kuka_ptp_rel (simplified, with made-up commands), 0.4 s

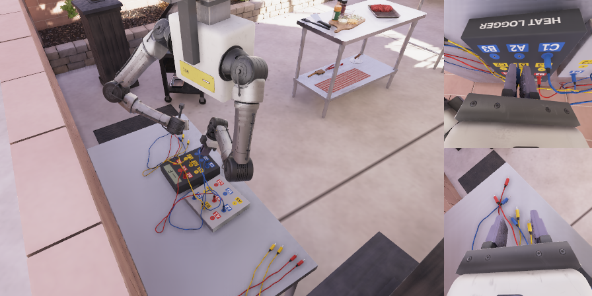R joints 45 30 -129 118 70 -90 63, 40 -227 141, -57 -55 -62, -70 71 1, 44. L joints 23 15 -122 114 -15 -91 92, 71 -12 104, 39 -22 -89, 48 87 0, 11. Torso joints 629. Base. Camera 768 846 1163, -50 -53 -68, -71 70 -2

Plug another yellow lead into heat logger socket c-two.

R: PTP_REL {A1 -8.12, A2 -1.10, A3 1.40, A4 -17.80, A5 2.41, A6 -0.20, A7 -10.78}
L: PTP_REL {A1 -0.25, A2 -0.29, A3 -0.12, A4 -1.83, A5 -0.13, A6 1.40, A7 0.56}
L: GRIP(0.0)
